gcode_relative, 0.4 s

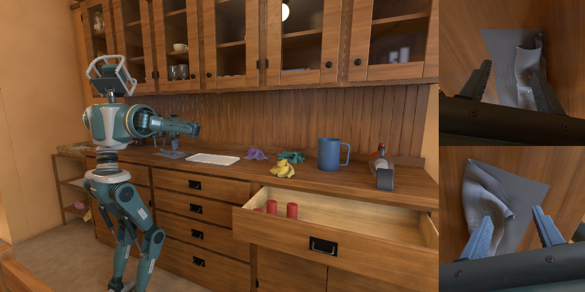R 448 -50 254, 0 0 -100, -89 -46 0, 56. L 458 127 253, 0 0 -100, 90 -43 1, 56. Base. Camera -770 -1289 599, 80 56 -20, 57 -82 -3

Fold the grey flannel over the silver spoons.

T1 G91 G1 X-13.0 Y-5.6 Z-4.0 A-0.2 B-0.1 C14.9 S55.6
T2 G91 G1 X-9.3 Y5.8 Z-3.6 A0.0 B-0.1 C-15.8 S56.0
